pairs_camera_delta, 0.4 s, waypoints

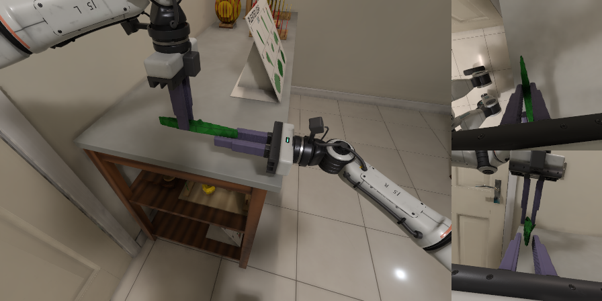R -10 -34 480, -97 -18 18, 26 -69 68, 25. L -95 -70 475, 0 70 72, 26 -69 67, 17. Base. Head 10 46. Camera 406, 0 -70 -72

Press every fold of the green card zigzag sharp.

R: position x=+12 y=+3 z=-2 grip=-25 | L: position x=+0 y=+0 z=+0 grip=-17
